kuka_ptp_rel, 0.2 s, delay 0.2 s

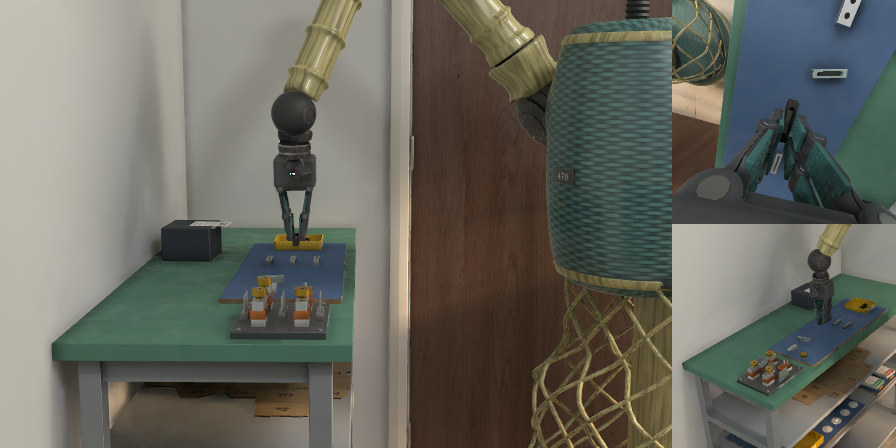R joints 146 15 5 119 -37 -35 141, 628 -283 101, -4 -7 -100, 92 -40 -1, 12. Torso joints 635. Camera 1219 1398 394, -37 -92 -16, -93 37 0

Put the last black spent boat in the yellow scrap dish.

PTP_REL {A1 2.41, A2 4.18, A3 -4.92, A4 0.54, A5 -1.67, A6 0.27, A7 -4.45}
GRIP(7.9)
